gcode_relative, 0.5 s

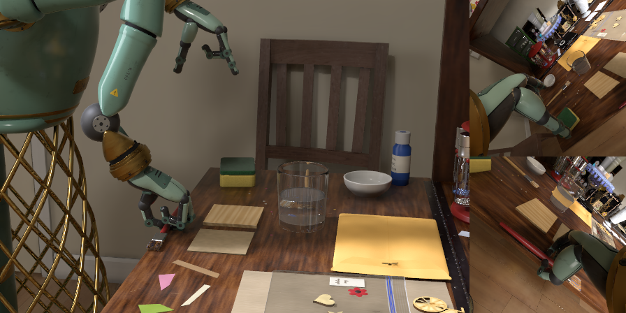R 328 -180 -3, -7 16 -99, 100 1 -7, 1, tips 15 28 90, 15 47 91, 5 37 58. L 351 8 222, 0 0 -100, -100 0 0, 61, tips 13 11 103, 13 -89 104, 5 -37 65. Camera 608 -1159 397, -17 95 -27, 98 18 0

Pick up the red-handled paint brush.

T1 G91 G1 X8.0 Y-1.5 Z10.8 A0.5 B-0.4 C0.9 S0.0
T1 M100 (thumb) 0.4 4.4 -2.5
T1 M100 (index) 1.0 -4.3 -2.9
T1 M100 (middle) 0.1 0.0 -3.1
T2 G91 G1 X2.7 Y-0.5 Z-0.1 A-3.7 B-4.2 C-6.2 S42.2
T2 M100 (thumb) 0.1 -13.0 -5.7
T2 M100 (index) 0.4 12.7 -5.8
